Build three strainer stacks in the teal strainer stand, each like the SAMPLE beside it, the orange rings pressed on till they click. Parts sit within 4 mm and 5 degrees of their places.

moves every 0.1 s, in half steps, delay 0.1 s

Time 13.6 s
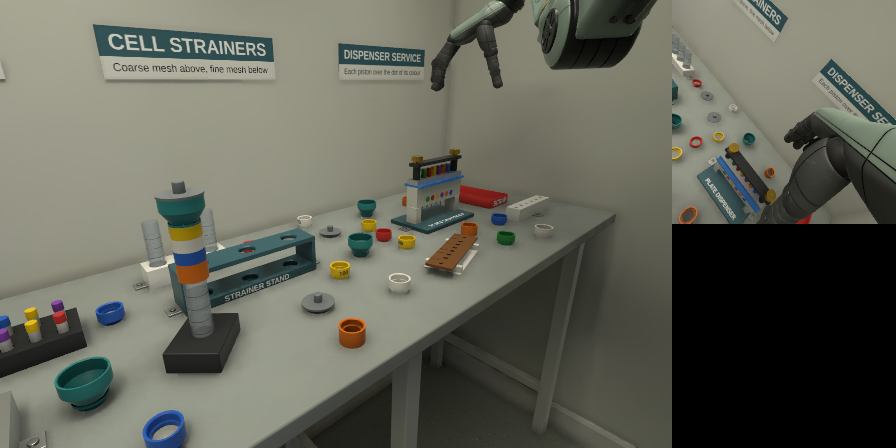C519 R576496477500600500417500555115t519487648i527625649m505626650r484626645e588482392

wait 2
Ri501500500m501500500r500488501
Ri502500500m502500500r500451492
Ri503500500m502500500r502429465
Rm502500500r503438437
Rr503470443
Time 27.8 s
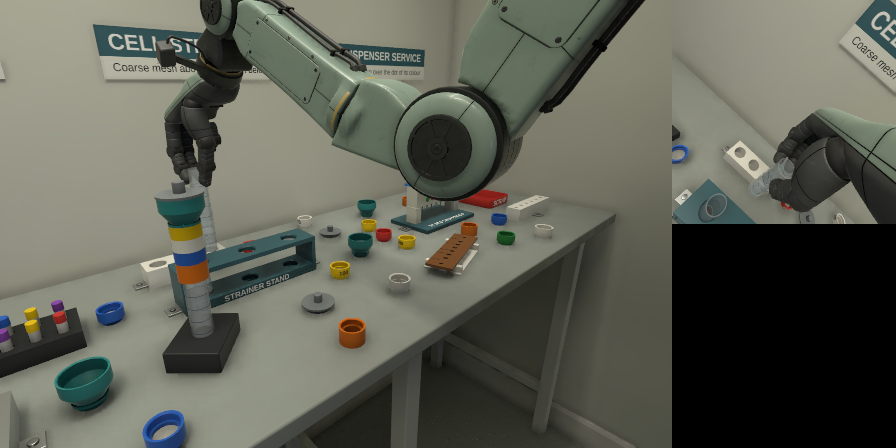C519 R444530404499600501426499567019t519536648i531575650m508574649r486552567e530514340

R565518485498494499500
R537526491
R515520497500498497500
hold
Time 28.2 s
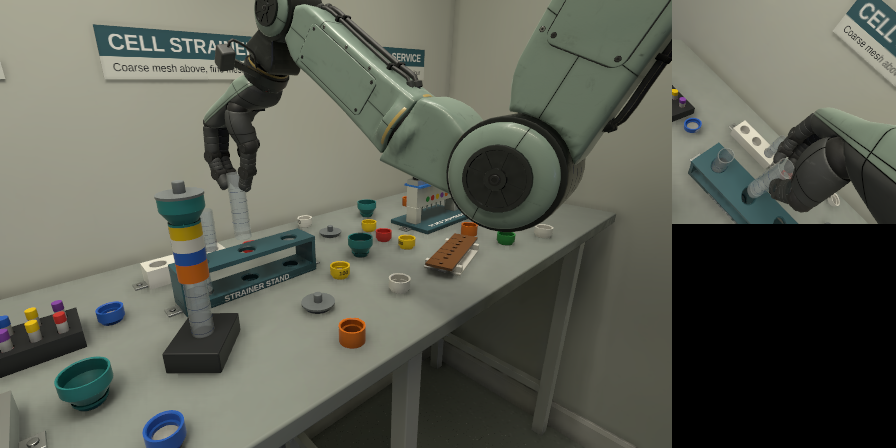C519 R459533401499600500423499564019t519536648i531575650m508574649r486552567e541519335

R500502500498500499500
hold
hold
R503510500500500503500
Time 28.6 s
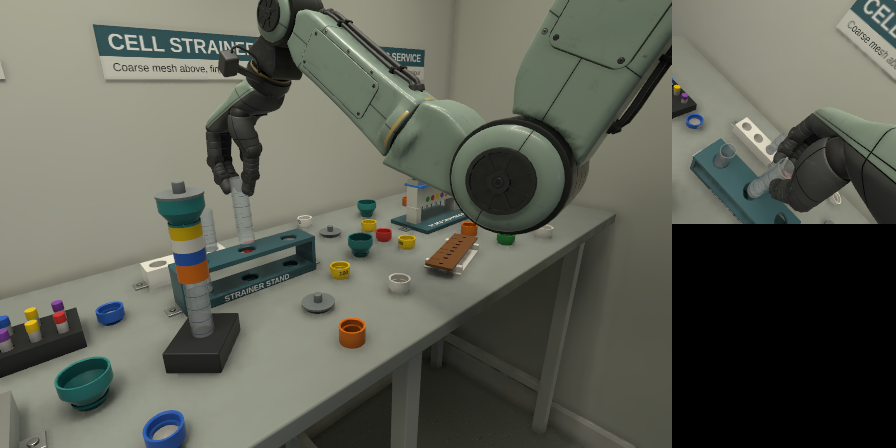C519 R459534401500600500423500564019t519536648i531575650m508574649r486552567e541519335

R503518500501500506500
R503518500
R502516501
R500528500
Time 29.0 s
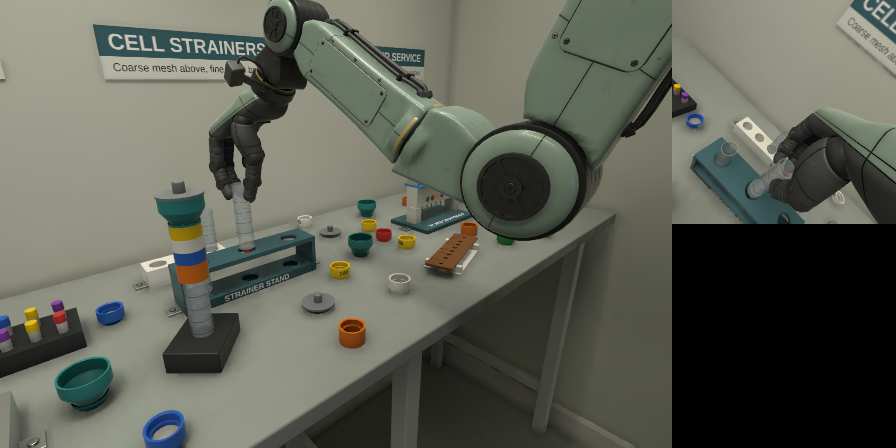C519 R460538401497600500423498564019t519536648i531575650m508574649r486552567e544520334

R500542500
R500554500
R500558500
R500546500
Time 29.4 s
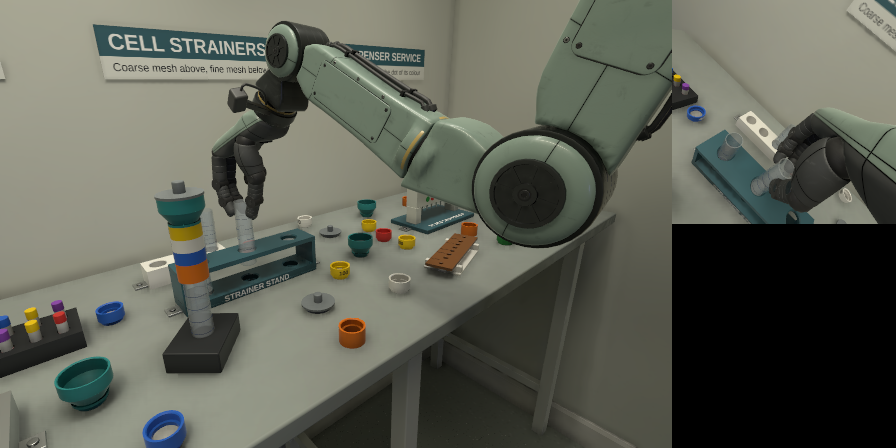C519 R460548401498600500423498564019t519536648i531575650m508574649r486552567e547522331

R500530500
R500520500
R502520501
R499510502
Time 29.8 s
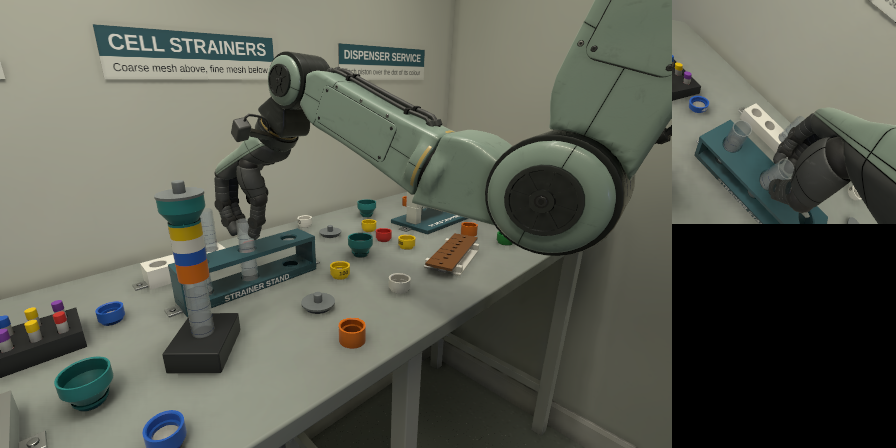C519 R459554401497600500423498564019t520535648i530575650m508573649r486552567e548522330

Rt501515496i499492498m500497499
R500508503500500500500
hold
Rt501512497i499494498m500498499
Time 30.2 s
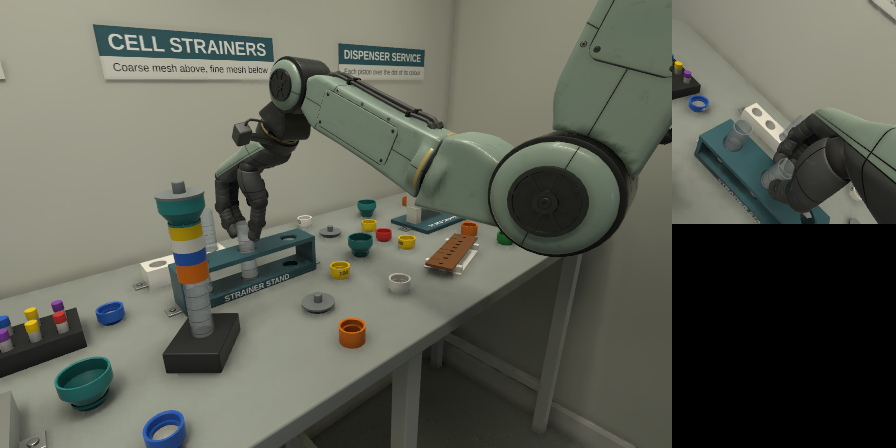C519 R459554401497600500423497564019t520535648i531574650m508573649r486552567e548522330

R499506502t500504499i500498499m500499499
Rt500499500i500501500m500501500
R502504501
R502500501i500501500m500501500
R500492500t500499500i500501500m500502500
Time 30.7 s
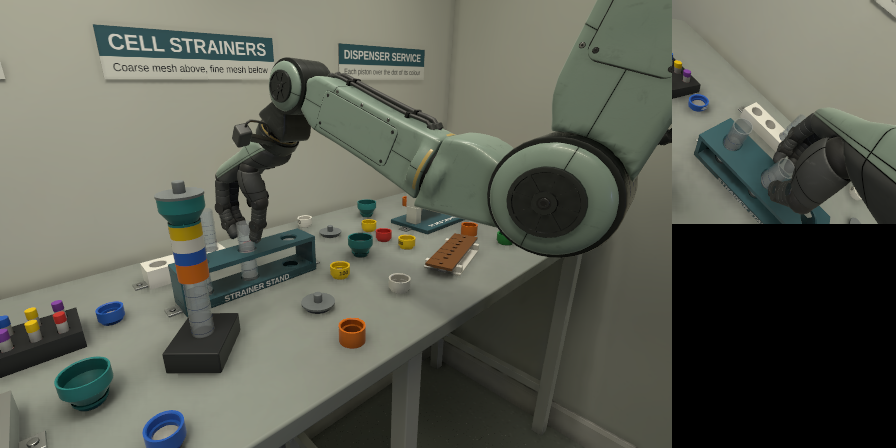C519 R460555401497600500423498564022t520533648i531576650m508574649r486552567e548522330

R500484500t500497500i500503500m500503500
R500468500t500493500i499509500m500508501r500498504
R495454503t500490500i499511500m500512501r500497507
R477446520498502499500t500493500i500509500r500497509
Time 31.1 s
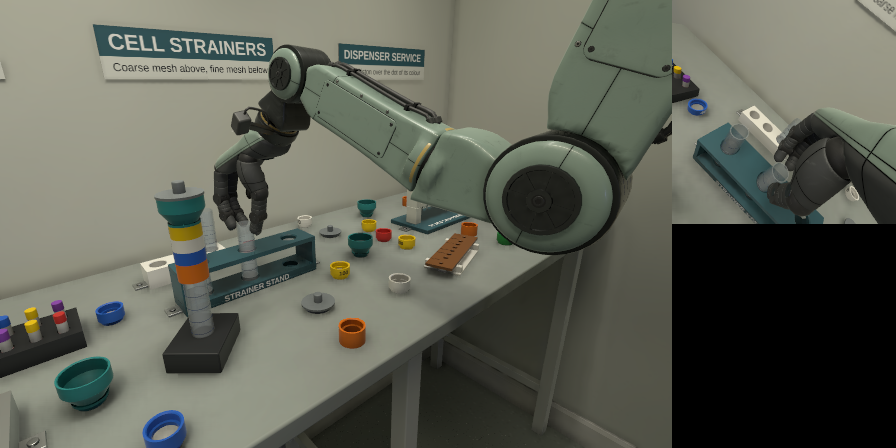C519 R459550401497600500423498564032t520529649i531582650m508579649r486551569e547522330

R453446540497504495500t500497500m500507500r500498507
R433460556498504496500r500500505
R424480565501506498500r500500503
R427502567501508498500r500500502
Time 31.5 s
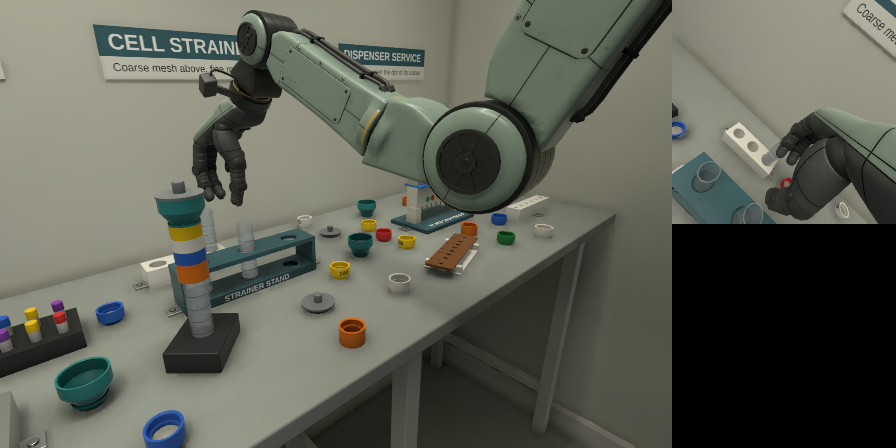C519 R448540411499600499425500566045t519524649i531588650m508588650r486548578e536516340

R434516565503508500500
R456528547r500500501
R477532525502502501500
R491522511502502501500
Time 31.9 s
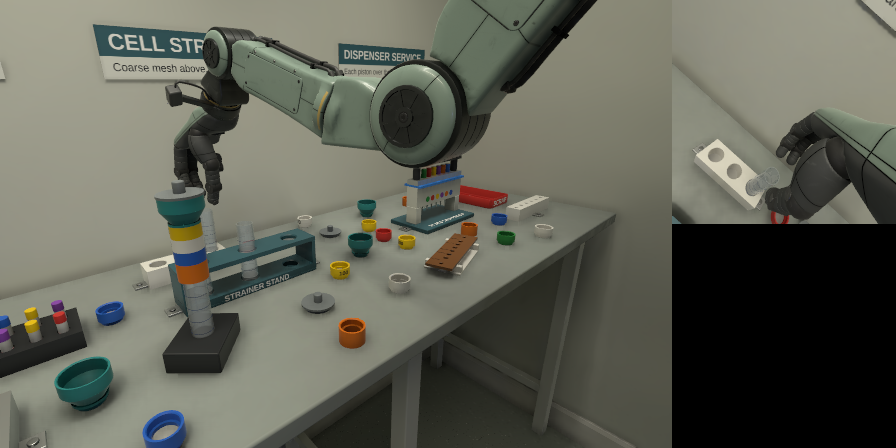C519 R435545423501600499428501569045t519524649i531588650m508589650r486548579e523506351

hold
hold
hold
R501518498t500502500i500498500m500499500
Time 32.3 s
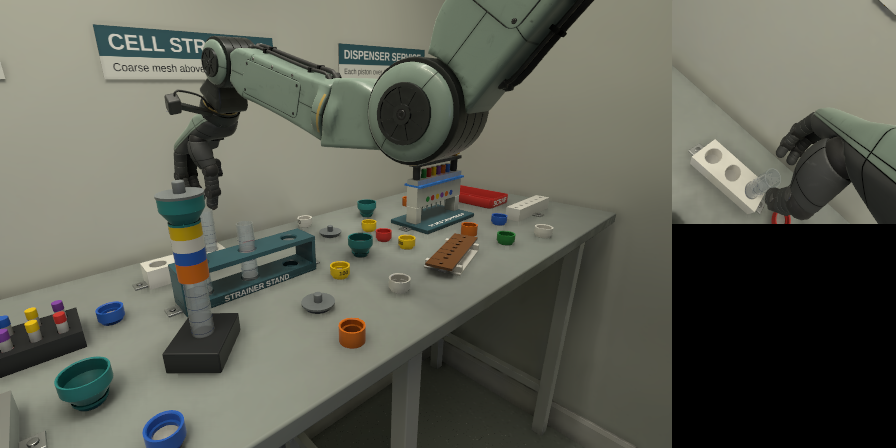C519 R435546424500600500428500570045t519524649i531588650m508589650r486548580e523506351

R501536498t500505500i500495500m500495500
R501540498t500508500i500491500m500492500
R501532498t500510500i500490500m500490500
R501518498t500510500m500489500
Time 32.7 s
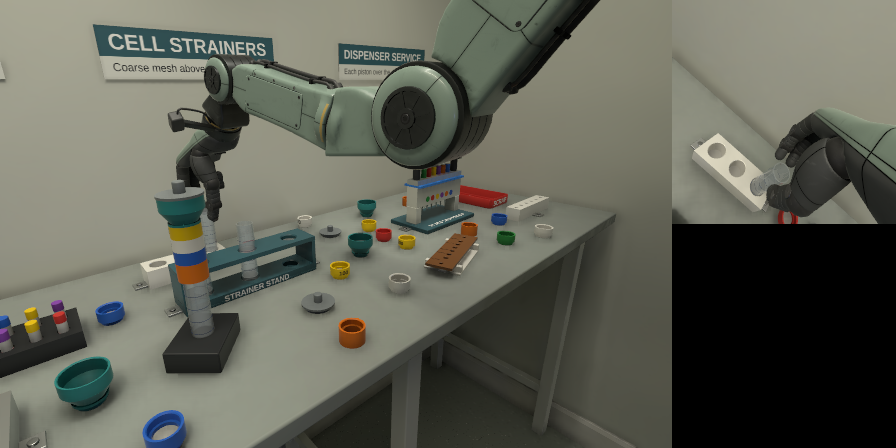C519 R435553423500600500428500570030t520531649i531580650m508581650r486548580e524507350

R500506500t500503500i500495500m500496500
Rt500499500i500496500m500496500
Rt500503499i499497499m500500499
Rt501510497i499496498m500497498r500500497
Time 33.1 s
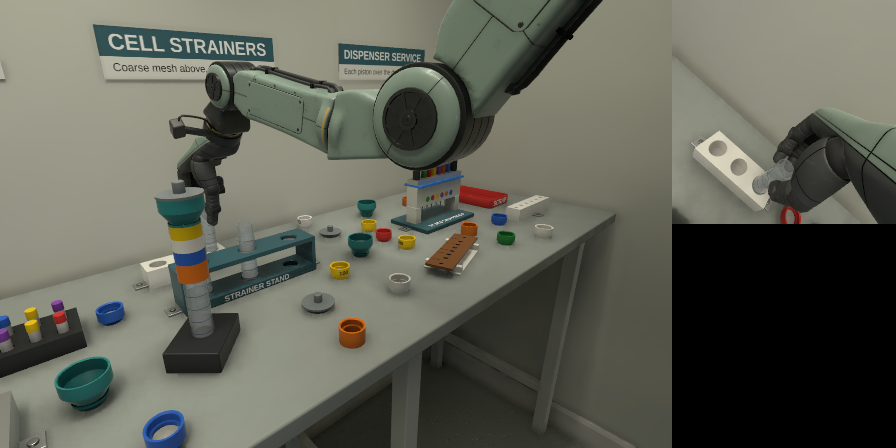C519 R435554423500600500428500570023t519533649i531576650m508576650r486548580e524507349

Rt501512497r500500496
R501498498t501509498
R501486498i499495499m500497499r500500497
R500470500t501508498i499494499m500496499r500500497
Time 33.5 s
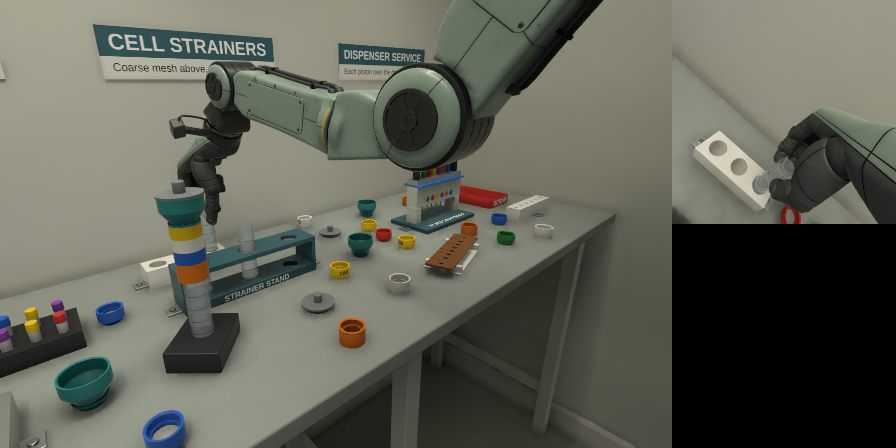C519 R435553423500600500428500570020t519536648i531577650m508576649r486548575e524507349

R499450502r500500497
R506436499t501509498i499493499m500496499r500501497
R531434494t501510498m500495499r500501497
R557440486t501512497i499493498r500501497
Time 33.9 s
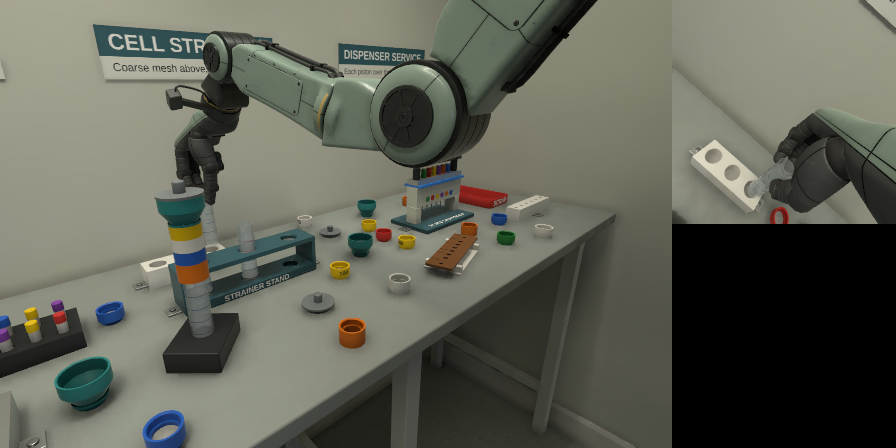C519 R436542423500600500428500570020t519536648i531576650m508575649r486549572e524506350

R578452482500502500500t502513496i499492497m500494498r500501497
R589462481r500501497
R593474479498500499500r500501498
R595482480t502513497r500502499
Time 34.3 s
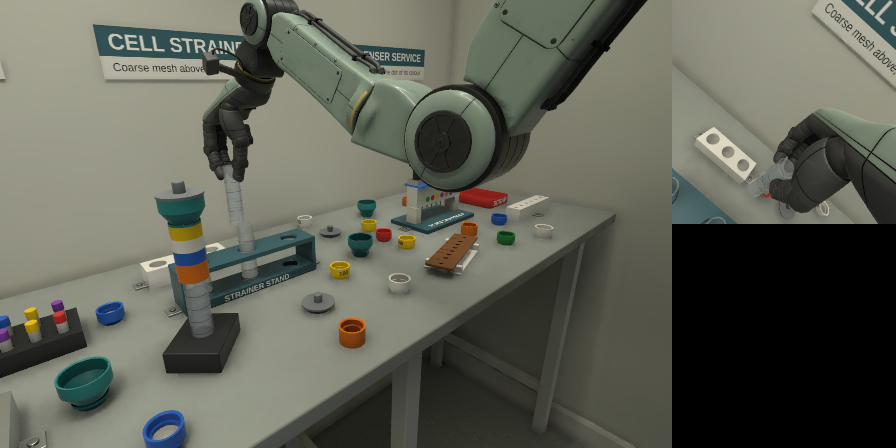C519 R456531418499600501429499570019t519536648i531576650m508574649r486550568e535514345

R592496481
R583510482
R561520487498498499500
R535524494
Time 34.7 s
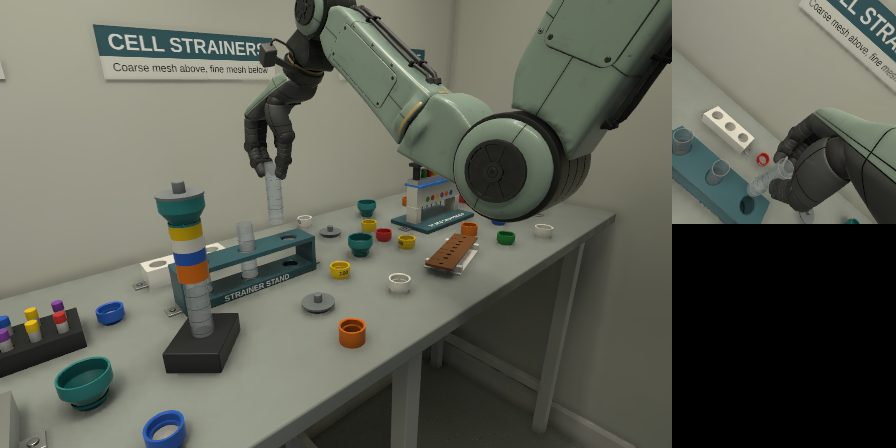C519 R473531415499600501429499570019t520536648i531576650m508574649r486552568e544518341

R516518500
hold
R500502500500500497500
hold
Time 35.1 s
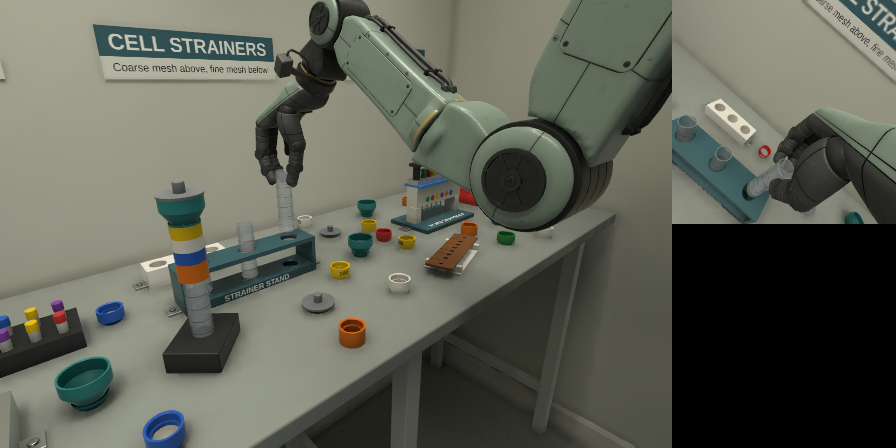C519 R476534415499600500428499570019t520536648i531576650m508574649r486552568e547520338

hold
R500514500
R501528498
R501538498
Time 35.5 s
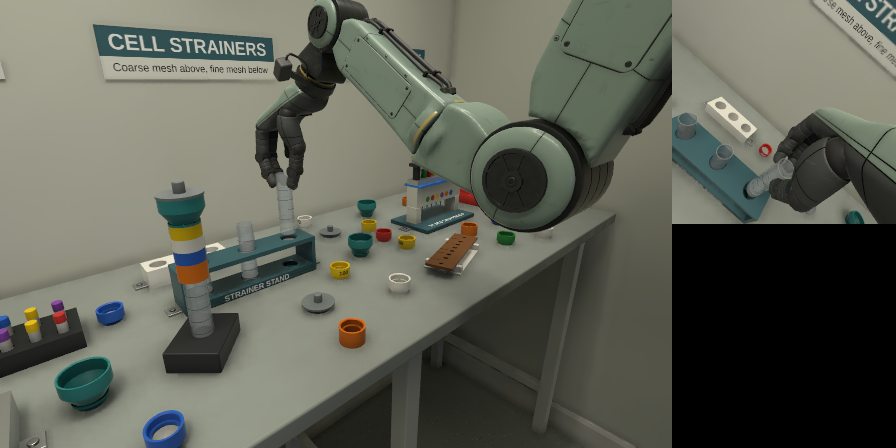C519 R476537415500600500428500570019t520536648i531576650m508574649r486552568e547520338

R500544500
R500554500
R500558500
R501548498
